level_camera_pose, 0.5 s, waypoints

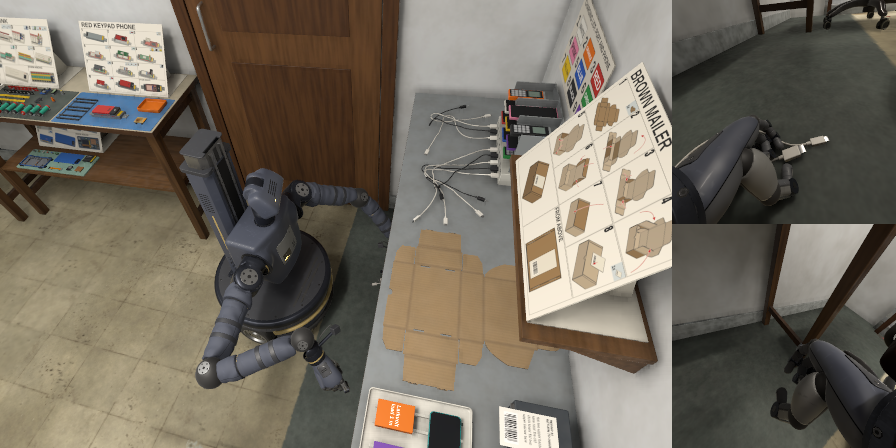R -64 1367 459, 31 94 14, 42 0 -91, 13, tips 17 28 106, 17 67 108, 6 43 74, -10 40 66, -22 39 60. L 131 1808 1098, -48 86 -18, -35 0 94, 13, tips 18 -27 106, 17 -66 107, 6 -43 74, -10 -40 66, -22 -39 59. Base. Camera 1804, -5 77 63, 100 6 0
R484842365531594514542500409013t500500500i500500500m500500500r500500500l500500500 L533952525452586482465500594013t500500500i500500500m500500500r500500500l500500500 B500500500

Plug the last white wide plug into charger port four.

R484842365531594514542500409014t500499500i500501499m500500499 L532953524452586482465500594004t499495500i500507500r500499500
